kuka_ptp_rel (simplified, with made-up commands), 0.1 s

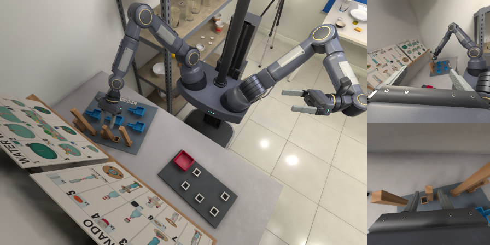R joints 18 31 0 98 16 7 132, 606 -329 160, 67 9 -74, 13 -99 0, 48. L joints -19 -32 -60 102 42 102 58, 233 349 474, 44 -89 -7, -84 -39 -39, 110. Torso joints 511. Base. Camera 823 249 1021, -45 -26 -86, -56 83 4

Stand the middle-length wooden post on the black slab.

R: PTP_REL {A1 0.29, A2 1.61, A3 0.34, A4 -1.07, A5 0.17, A6 -0.56, A7 -0.36}
